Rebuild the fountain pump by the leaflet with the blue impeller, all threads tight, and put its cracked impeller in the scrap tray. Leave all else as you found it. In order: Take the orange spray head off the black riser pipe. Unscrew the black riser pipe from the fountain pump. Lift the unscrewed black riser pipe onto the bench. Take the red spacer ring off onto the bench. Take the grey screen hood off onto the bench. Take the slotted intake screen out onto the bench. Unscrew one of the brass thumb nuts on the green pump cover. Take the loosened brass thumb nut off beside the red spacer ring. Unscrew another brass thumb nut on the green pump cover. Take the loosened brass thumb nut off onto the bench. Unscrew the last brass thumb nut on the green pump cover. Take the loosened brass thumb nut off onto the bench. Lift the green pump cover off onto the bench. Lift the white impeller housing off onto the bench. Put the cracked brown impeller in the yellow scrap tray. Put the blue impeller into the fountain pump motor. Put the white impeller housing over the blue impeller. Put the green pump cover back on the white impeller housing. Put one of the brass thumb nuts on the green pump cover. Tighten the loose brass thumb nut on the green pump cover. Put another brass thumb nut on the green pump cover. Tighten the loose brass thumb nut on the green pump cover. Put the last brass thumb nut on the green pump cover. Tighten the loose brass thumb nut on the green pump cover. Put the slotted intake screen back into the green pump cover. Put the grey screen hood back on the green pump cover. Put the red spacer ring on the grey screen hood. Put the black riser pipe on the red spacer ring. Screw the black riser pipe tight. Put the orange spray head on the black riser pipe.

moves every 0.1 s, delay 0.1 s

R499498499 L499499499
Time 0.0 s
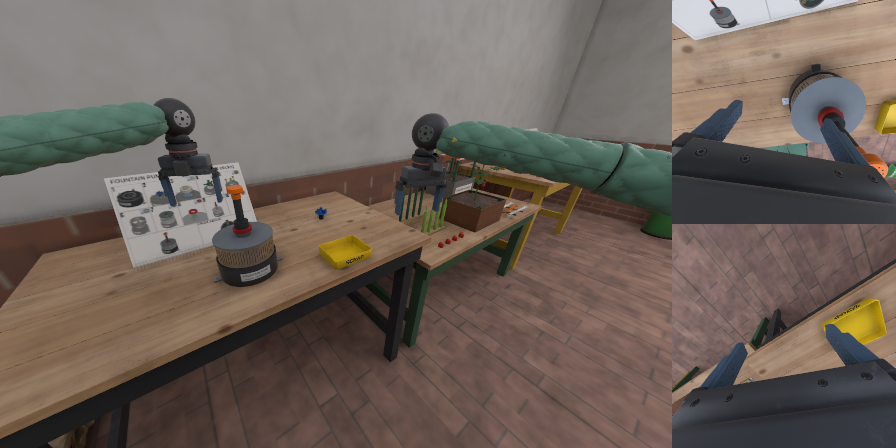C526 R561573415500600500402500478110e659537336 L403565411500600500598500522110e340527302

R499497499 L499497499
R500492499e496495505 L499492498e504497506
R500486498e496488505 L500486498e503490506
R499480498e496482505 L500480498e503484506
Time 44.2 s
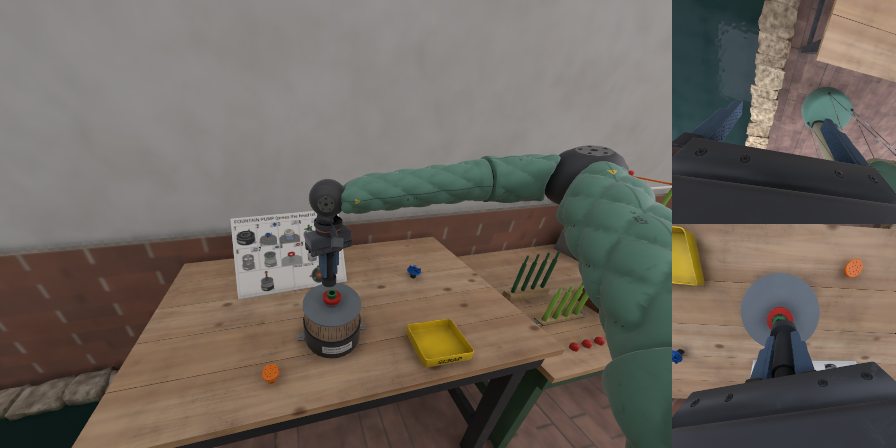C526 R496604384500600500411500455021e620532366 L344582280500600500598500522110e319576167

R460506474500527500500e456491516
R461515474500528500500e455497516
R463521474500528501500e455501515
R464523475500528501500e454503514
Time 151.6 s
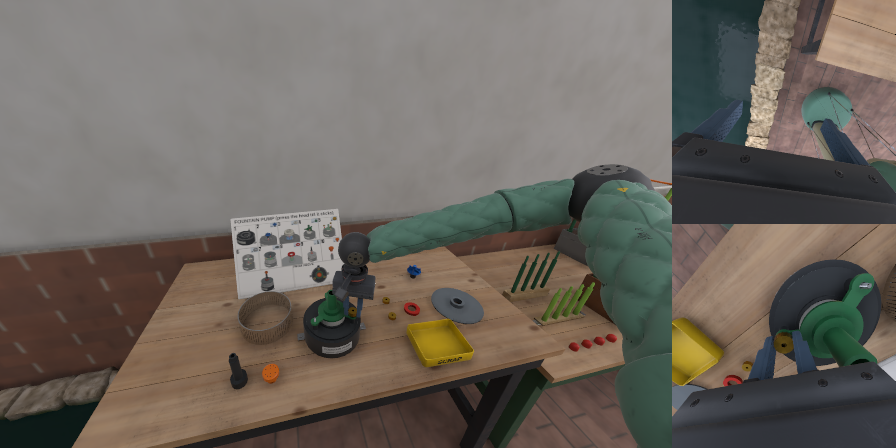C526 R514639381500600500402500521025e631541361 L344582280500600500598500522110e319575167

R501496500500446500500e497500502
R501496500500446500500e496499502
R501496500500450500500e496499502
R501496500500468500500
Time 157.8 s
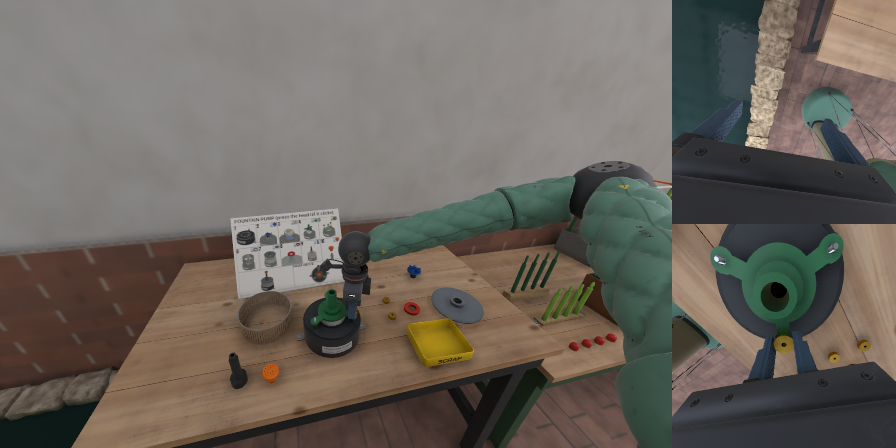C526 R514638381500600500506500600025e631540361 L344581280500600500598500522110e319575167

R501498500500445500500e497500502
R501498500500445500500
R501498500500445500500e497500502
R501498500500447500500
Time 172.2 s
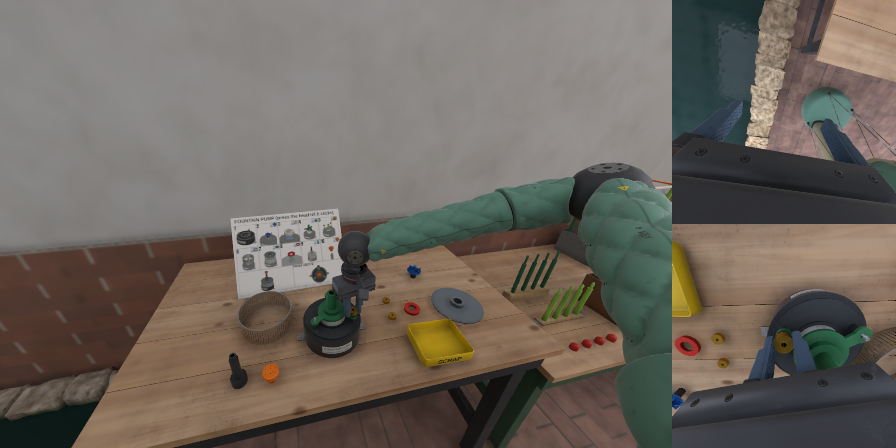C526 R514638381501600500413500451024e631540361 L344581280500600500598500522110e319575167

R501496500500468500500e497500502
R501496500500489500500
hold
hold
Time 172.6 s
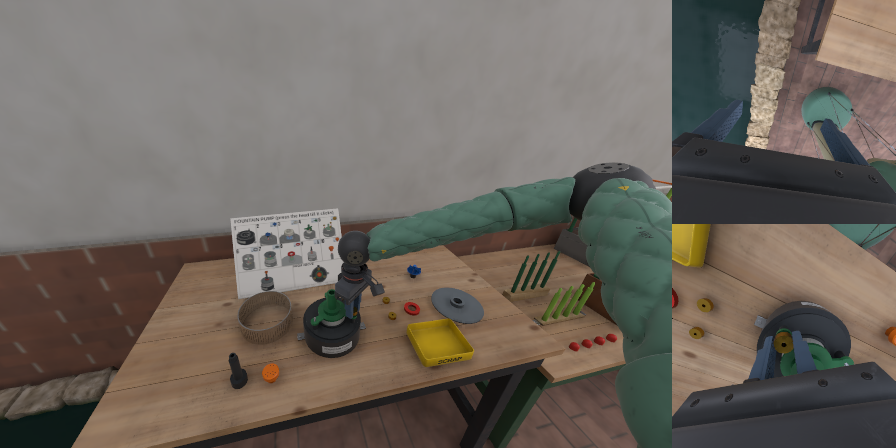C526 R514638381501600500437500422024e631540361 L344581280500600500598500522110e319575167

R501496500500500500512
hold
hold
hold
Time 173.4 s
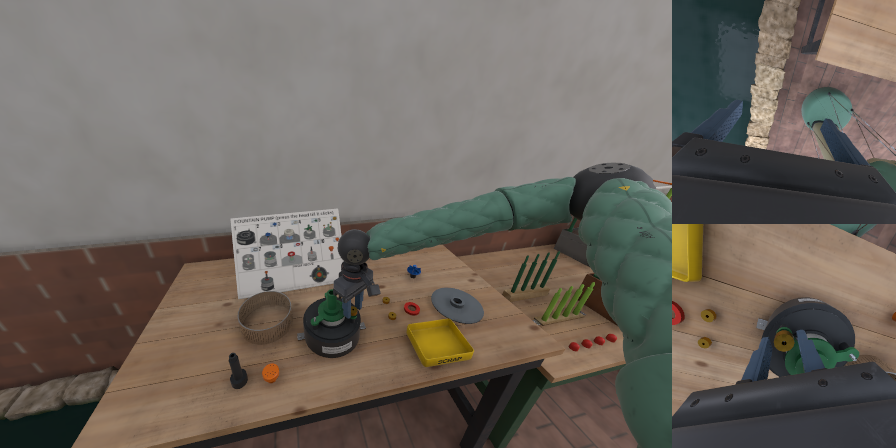C526 R514637381501600500420500440036e631540361 L344581280500600500598500522110e319575167

R501499499501553500500e498500502
R501499499500554501500
R501499500500553501500e496501502
R501500499500554500500
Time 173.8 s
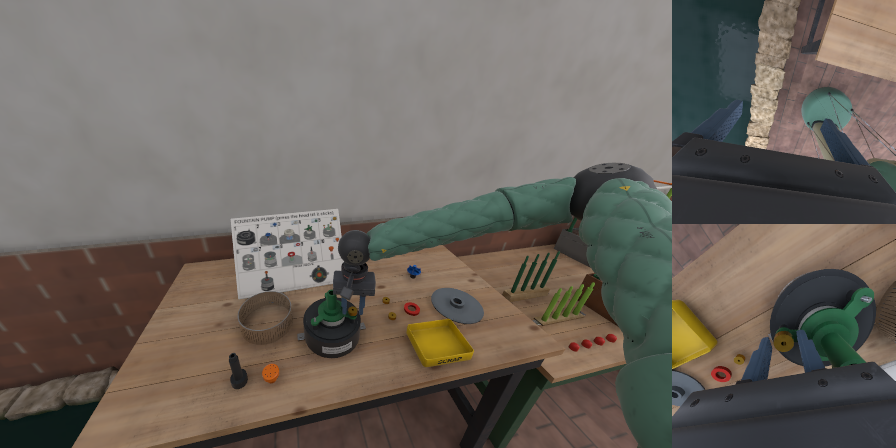C526 R514637381500600500401500515036e632540361 L344582280500600500598500522110e319575167

R501499499500554500500e497498502
R501499499500553500500
R501499499500554500500e497500502
R501499499500553500500
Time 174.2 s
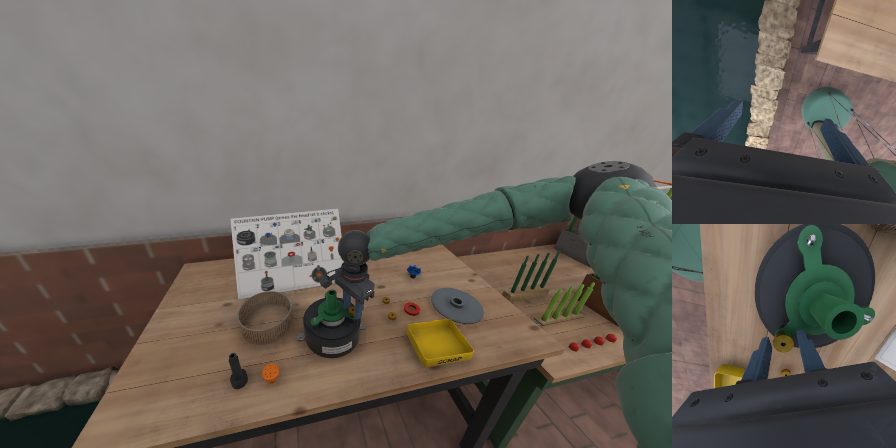C526 R514638381500600500437501577036e631539361 L344582280500600500598500522110e319575167

R501499500500554500500e497499502
R502499500500554500500
R501499499500553500500e498500502
R501499499501553500500
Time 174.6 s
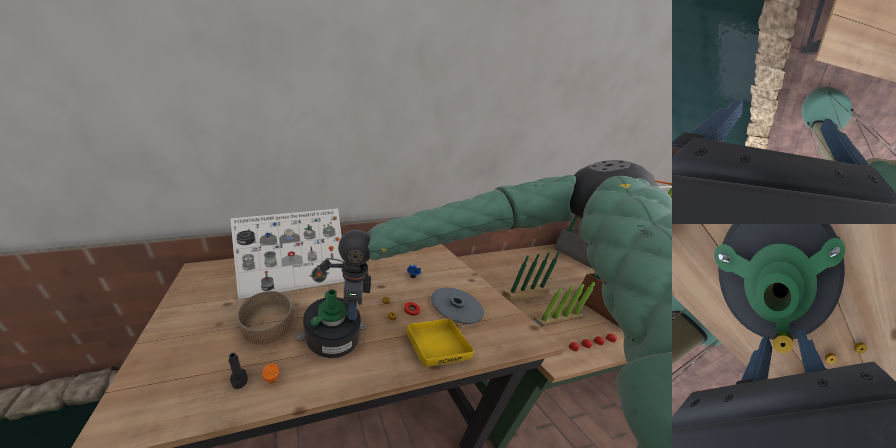C526 R514638381500600499523501597036e631539361 L344581280500600500598500522110e319575167

R501499499501553500500e497498502
R501499499500554500500
R501499499500554500500e497498502
R501499499500553500500
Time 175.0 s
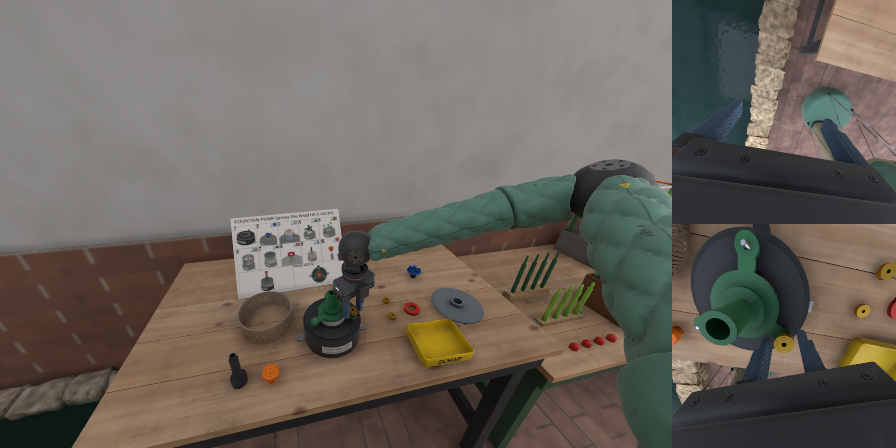C526 R514638381500600500587500549036e631539361 L344582280500600500598500522110e319575167

R501499500500553500500e495501503
R501499500500553500500
R501499499500553500500e497498502
R501499499500552500500
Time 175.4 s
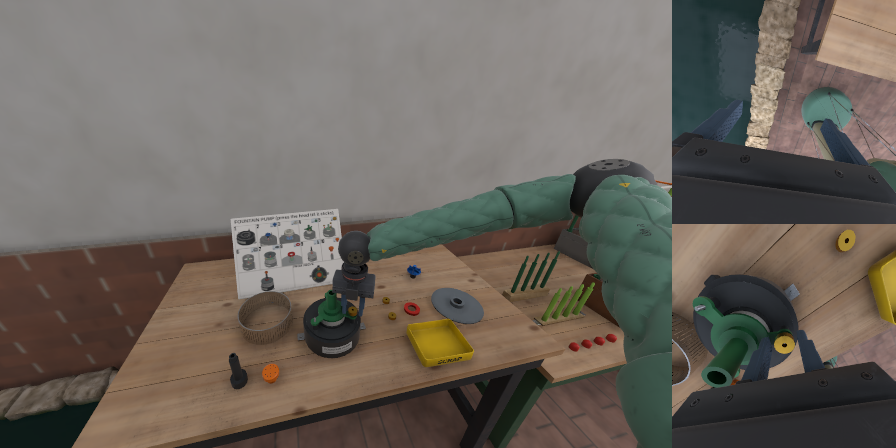C526 R514638381500600500595500470036e631538361 L344582280500600500598500522110e319575167

R501499499501549500500
R501500499500531500500
R501499499500511500500
hold
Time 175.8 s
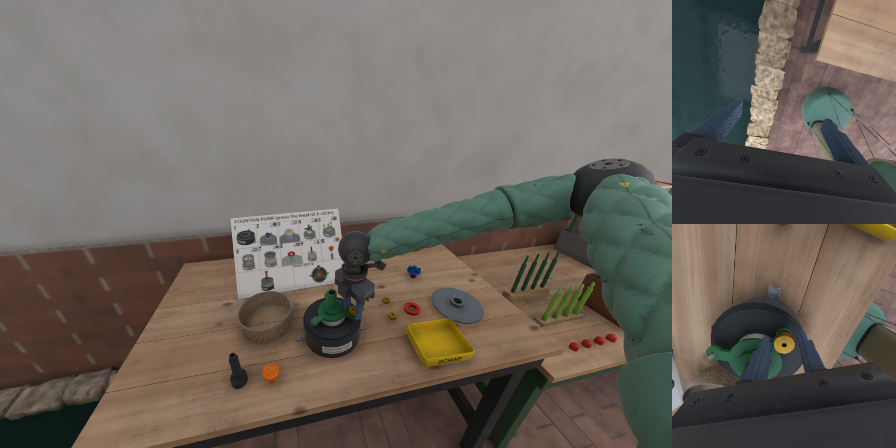C526 R514638381500600500564500423036e631538361 L344581280500600500598500522110e319575167

R501499499500500500464
hold
hold
R501498500
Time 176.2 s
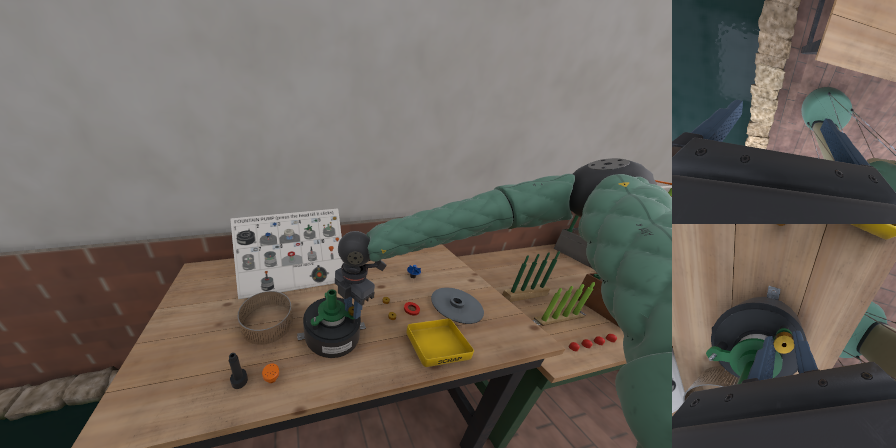C526 R514638381500600500564500423026e631538361 L344581280500600500598500522110e319575167

R501498500500496500500e497497502
R501498500500477500500e497497502
R501498500500457500500
R501498500500448501500e497504502
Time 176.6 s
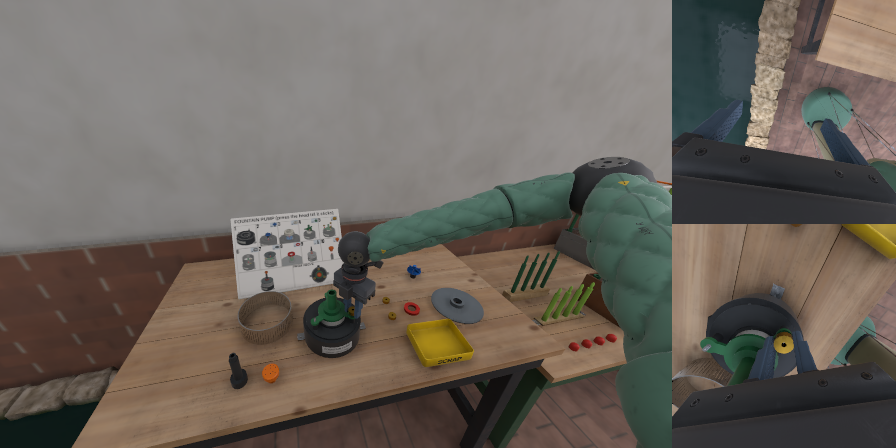C526 R514638381500600500575500433025e630538362 L344581280500600500598500522110e319575167

R501498500500447501500
R501498500500445500500e497501502
R501498500500446500500
R501498500500447501500e499501501
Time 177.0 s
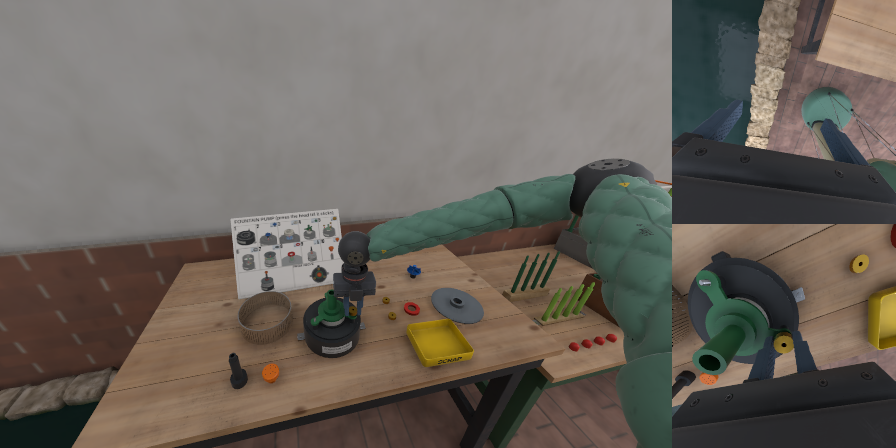C526 R514638381500600500598500518025e631538361 L344581280500600500598500522110e319575167

R501498500500447501500
R501498500500447500500e496502503
R501498500500447500500
R501498500500447501500e496502502
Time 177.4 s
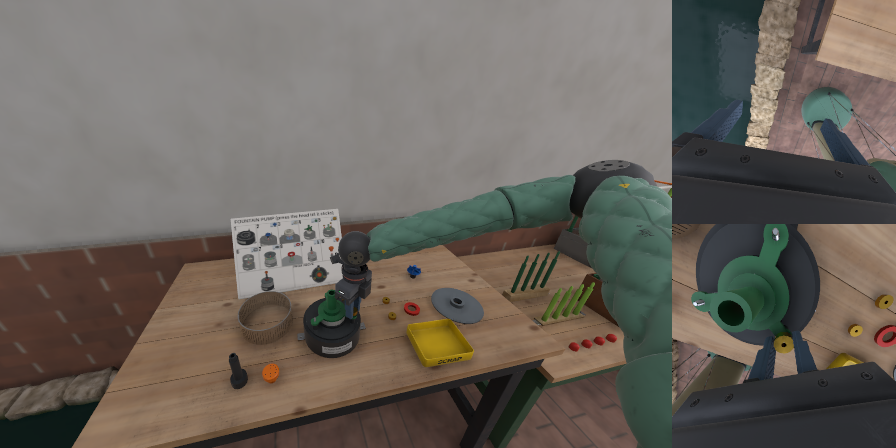C526 R514638381500600500555500584025e631539361 L344582280500600500598500522110e319576167

R501498500500445500500
R501498500500446500500e497501502
R501498500500447501500
R501498500500447500500e498500502
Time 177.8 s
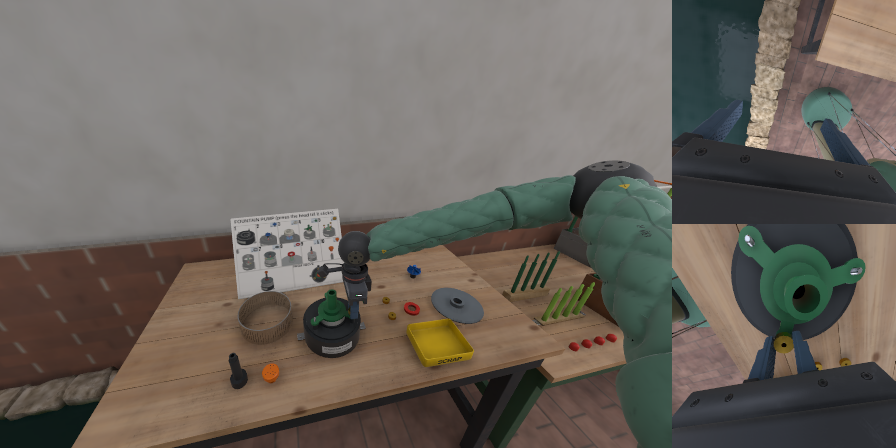C526 R514638381500600500475500597025e631539361 L344581280500600500598500522110e319575167

R501497500500447500500
R501497500500446500500e497501502
R501497500500446500500
R501497500500447500500e497499502
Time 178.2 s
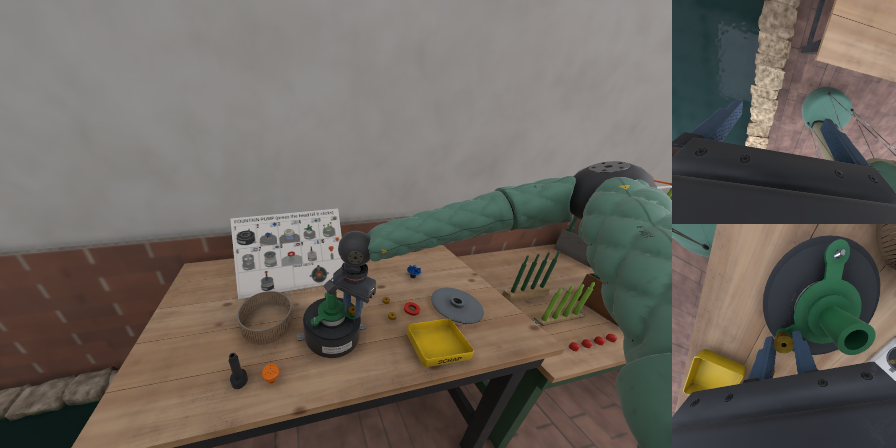C526 R514638381500600500413500549025e631539361 L344581280500600500598500522110e319575167

R501496500500446500500
R501496500500446500500
R501496500500446500500e497501502
R501496500500447500500e496497502
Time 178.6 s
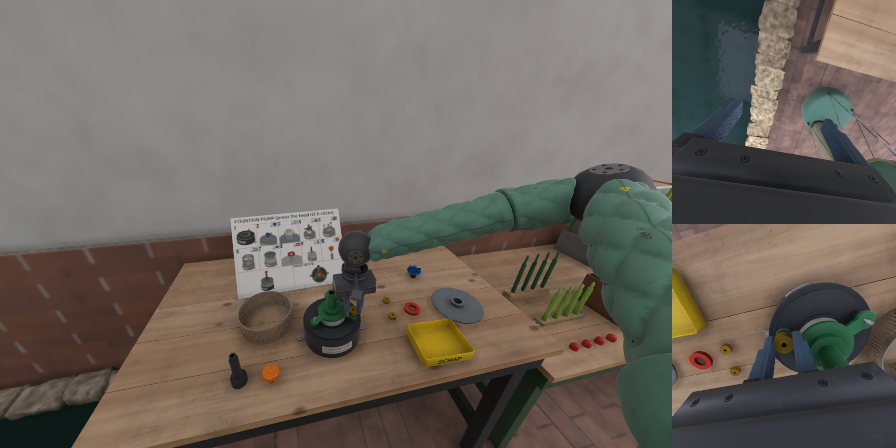C526 R514638381500600500405500469025e632540361 L344581280500600500598500522110e319575167

R501497499500450500500e497500502
R501498499500470500500
R501499499500490500500
hold
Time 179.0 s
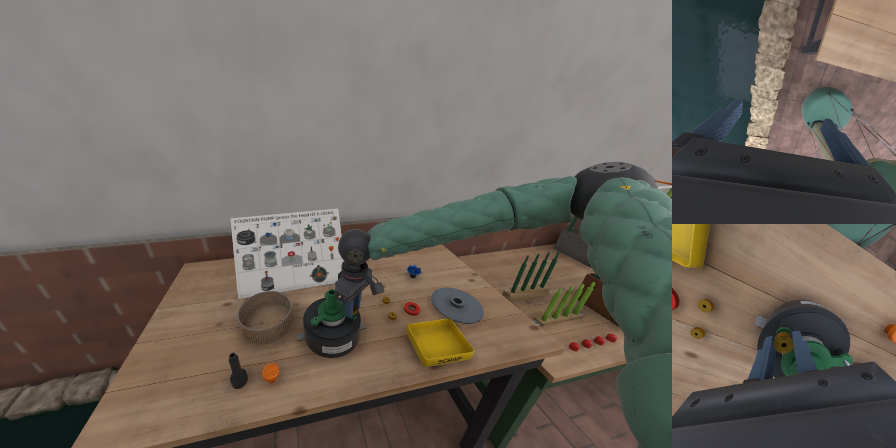C526 R514637381500600500436500423025e632540361 L344581280500600500598500522110e319575167

hold
R502490500
R503484503500501500500
R507485514500508500500
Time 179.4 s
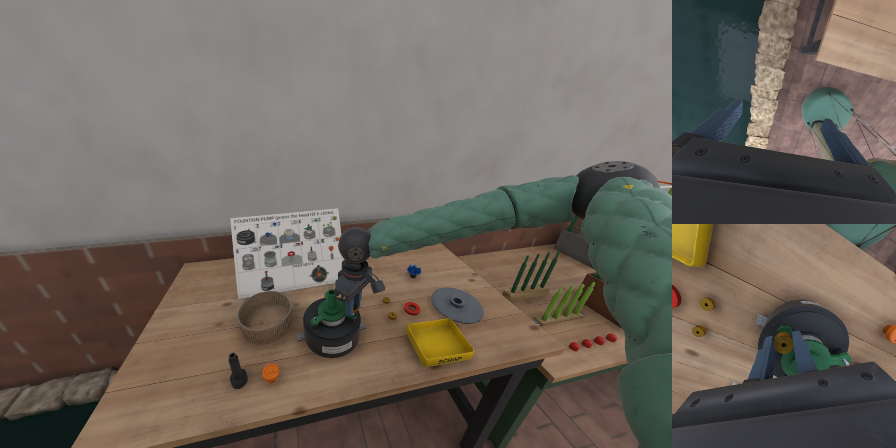C526 R514636381500600500437500422025e632539361 L344581280500600500598500522110e319575167

R512492527500517500500
R516501537500526500500e501501500
R518509542500532500500e499504502
R518514544501534500500e497509504
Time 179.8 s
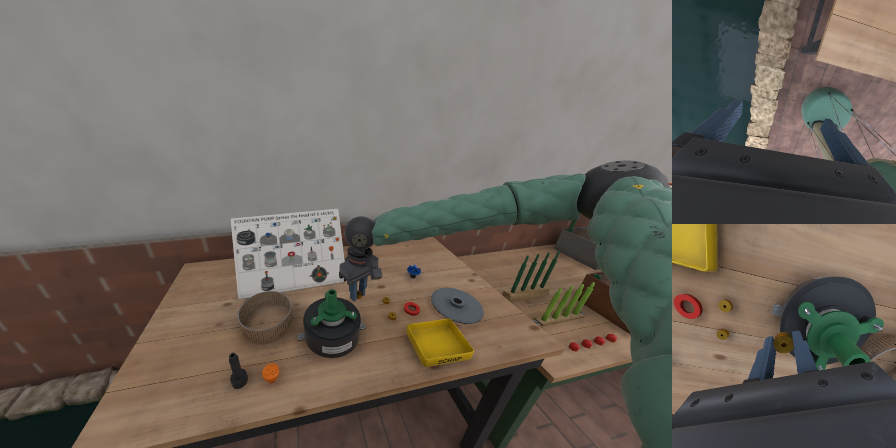C526 R519634395500600499417500445025e634539359 L344581281500600500598500522110e319576167

R517517541501534500500e494511506
R517521540501535500500e492510507
R516524538501534500500
R515528536501534500500
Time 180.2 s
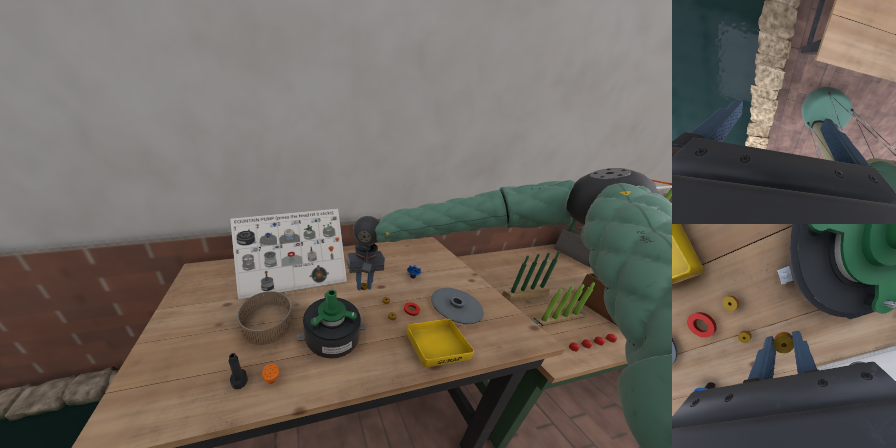C526 R526642413500600499400500494025e633542361 L344582280500600500598500522110e319575167

R513532532501532500500
R510535522501522500500
R506535512500512500500e487518510
R503525504e489513508
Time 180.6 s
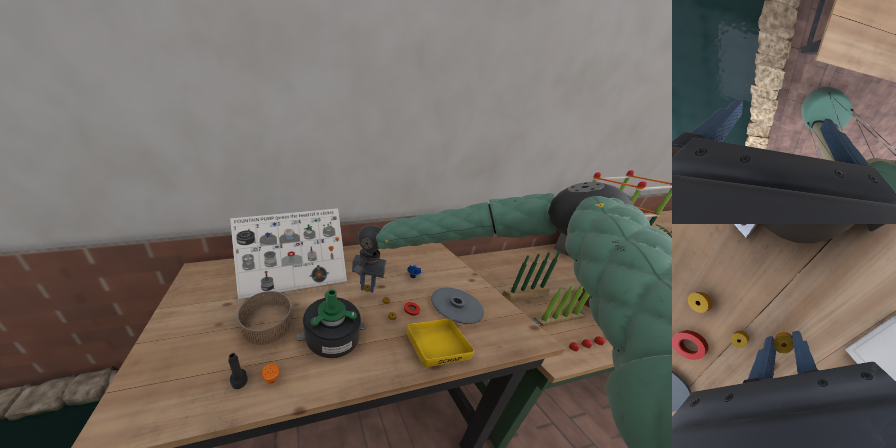C526 R531657425500600499406501534025e630550363 L344581280500600500598500522110e319576166

R501514500e493509505
R501507498e494507504
R501501499501500500500e495503503
hold
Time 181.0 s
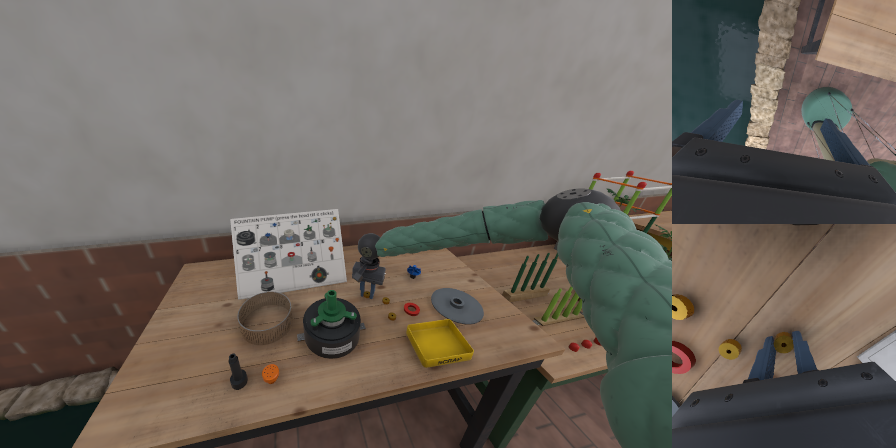C526 R531664426500600499406501535025e628554365 L344582280500600500598500522110e320576166

hold
R501499499500500500515
hold
hold
hold
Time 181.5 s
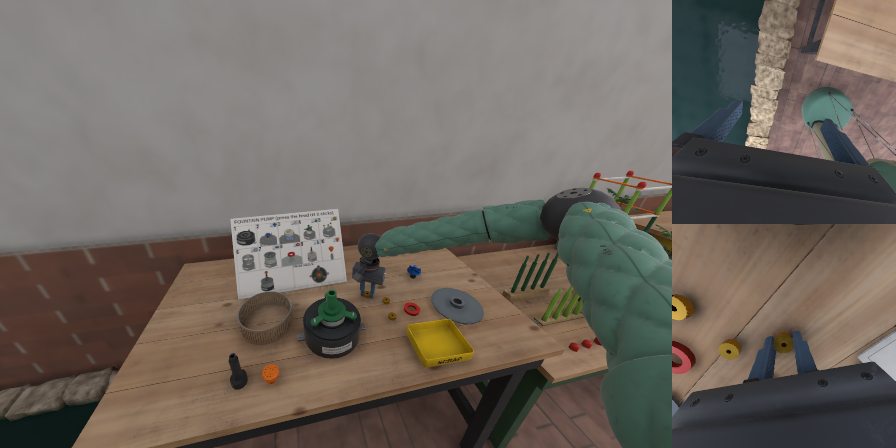C526 R531664426501600500406501535029e628553365 L344582280500600500598500522110e319576166

R501497499
R501486499
R500472499500503500500
R497460495500512500500
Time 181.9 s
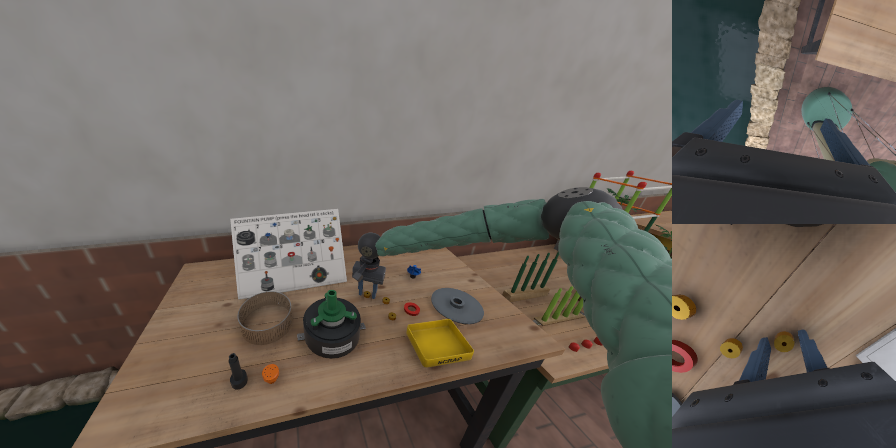C526 R531662425501600500406501535040e629552365 L344582280500600500598500522110e320576166

R494453490500522501506e501477496
R489452484500530501500
R484456479499533500500
R480461475499534500500
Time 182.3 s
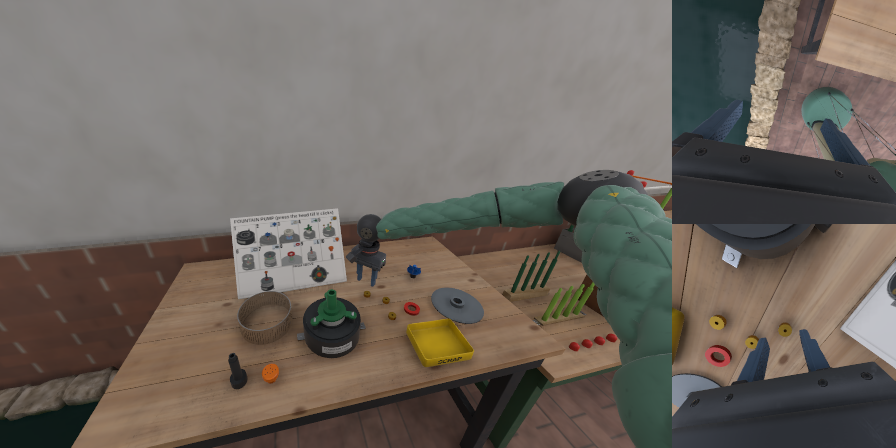C526 R528642422500600500422500562046e631542362 L344581280500600500598500522110e319576166

R477464471500535500500e489480502
R476469468500535500500e488478502
R474472466500535500500e484480504
R472477464499536500500e482482505
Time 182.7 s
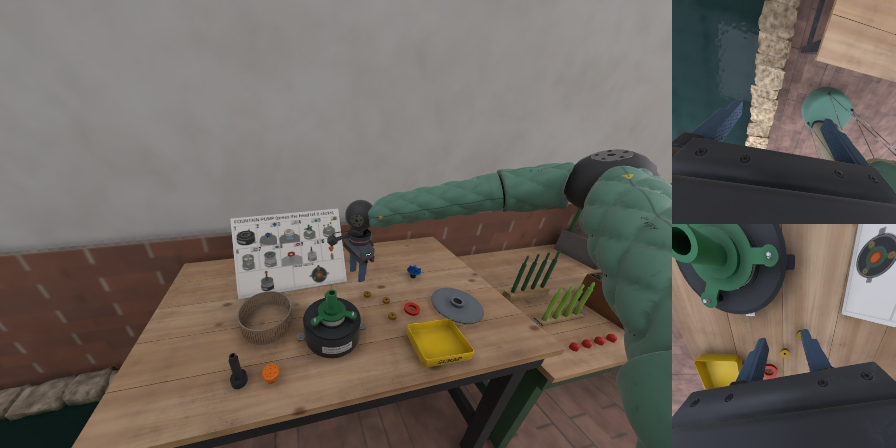C526 R519628411500600500458500591046e629533361 L344582280500600500598500522110e319575167

R471481462499535500500e479482506
R471487462500532500500e478483507
R473494465500527500500
R481505473500517501500
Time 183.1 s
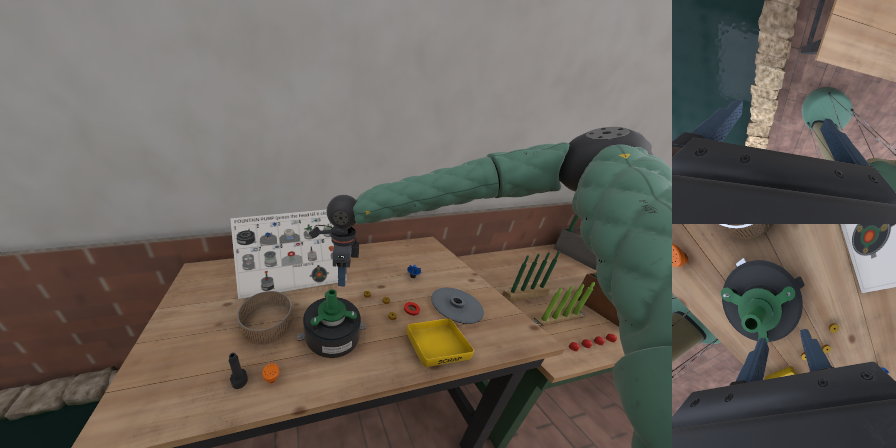C526 R507619396500600500509500600046e621524363 L344581280500600500598500522110e319575167

R490517485500506501500
R497528493
R500532499e489515510
R501526500
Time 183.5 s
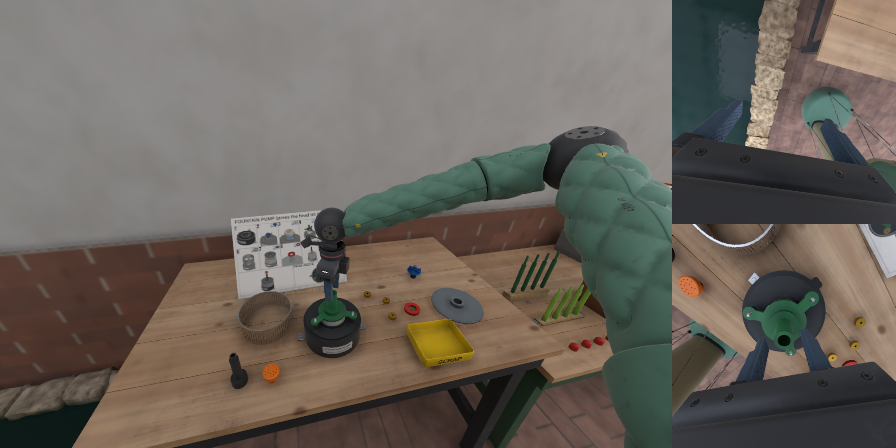C526 R499626386500600500530500595046e616526366 L344582281500600500598500522110e320575167

R501516499
R501507498
R501501499500500500500
hold
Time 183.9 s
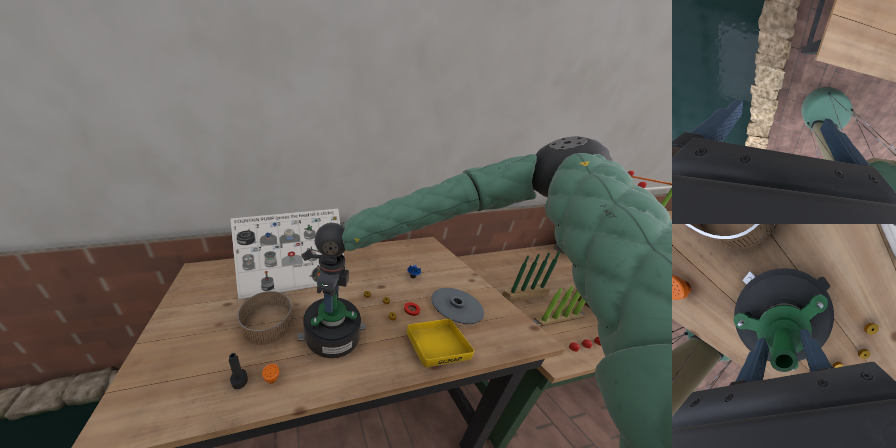C526 R499635386500600500530500595046e614529368 L344582280500600500598500522110e320575167

hold
hold
R501499499500500500460
R501499499500500500460
R501499499500500500460
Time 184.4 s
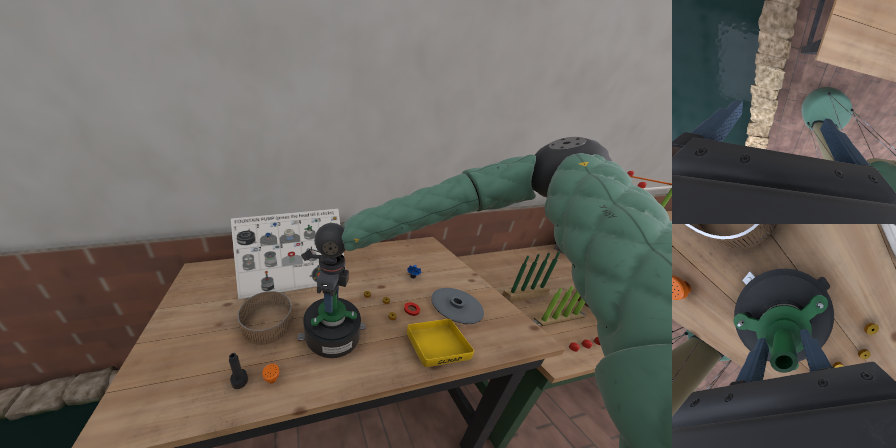C526 R499635386500600500530500595046e614530368 L344582280500600500598500522110e320575167

R501499499500500500469
hold
hold
R502494500
R502485500
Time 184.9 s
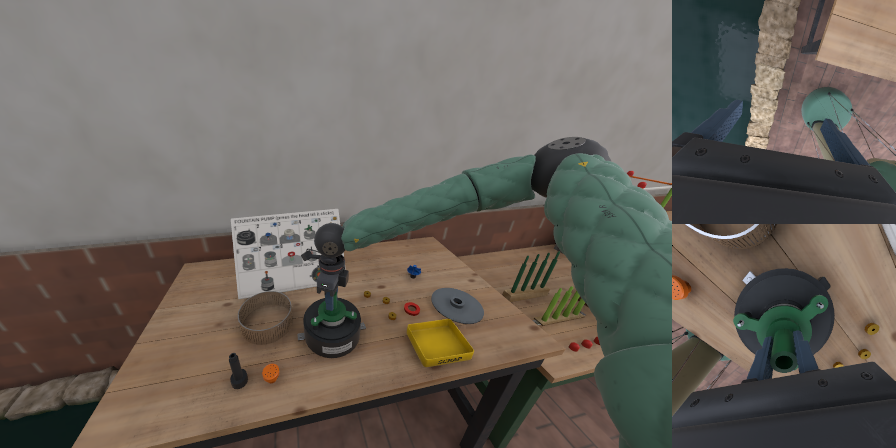C526 R499635386500600500530500595027e614530368 L344582280500600500598500522110e320575167

R501472499
R500459499e502482494
R492456497e494479496
R477459493e480480502
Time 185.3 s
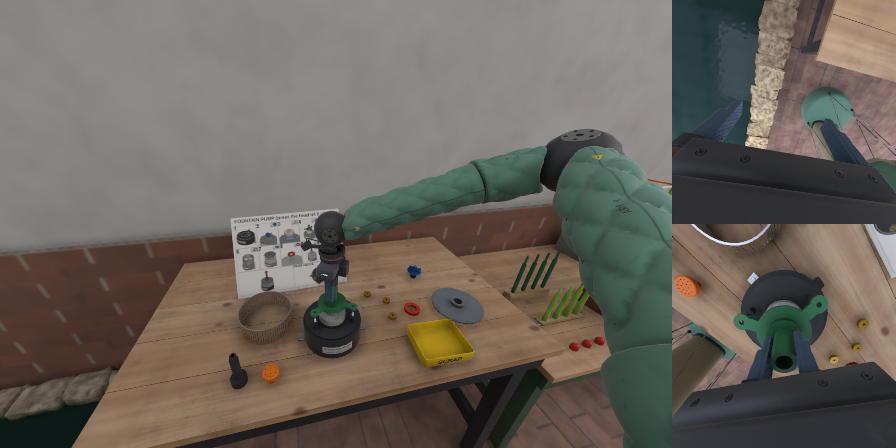C526 R499624386500600500530500595027e616525365 L344582280500600500598500522110e320575166

R464470490e465485509
R454477489e455488513
R450486488e450491514
R449491487e447494513
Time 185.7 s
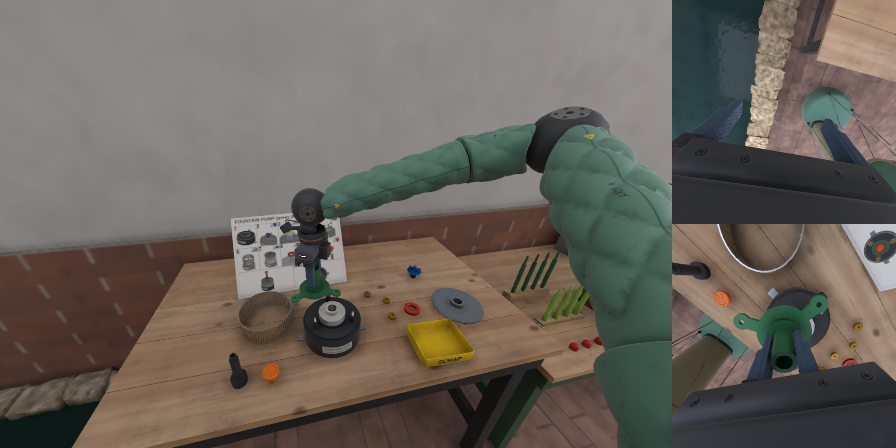C526 R484610382500600500530500595027e604517368 L344582280500600500598500522110e320575167

R450496486e447498512
R449499486e445501512
R450503487e445503510
R449506486e444506508
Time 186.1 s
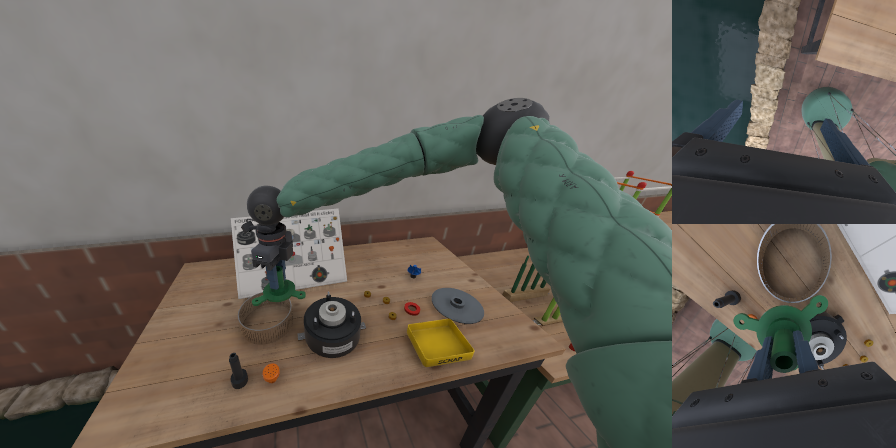C526 R461608377501600500530500595027e582514372 L344582280500600500598500522110e320575167

R450509487e444510507
R451512487e445511505
R452516487
R454520488
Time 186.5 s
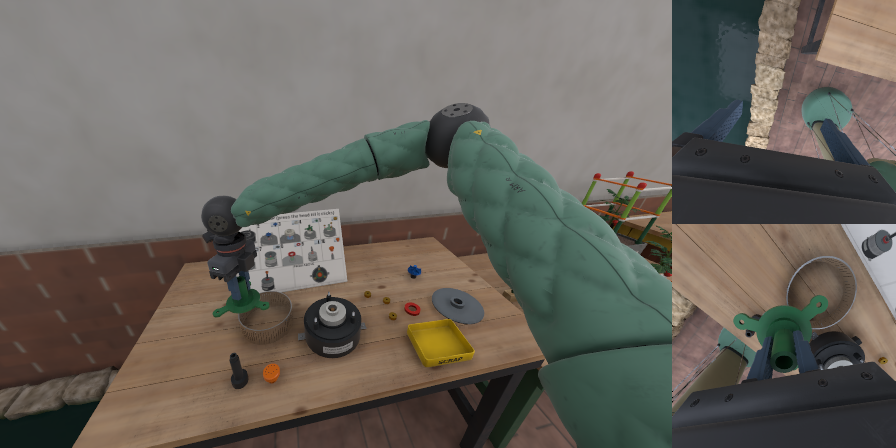C526 R438613371501600499530501595027e558516374 L345582280500600500598500522110e320575167

R457525489
R459529489
R465534491
R470541492e457529498
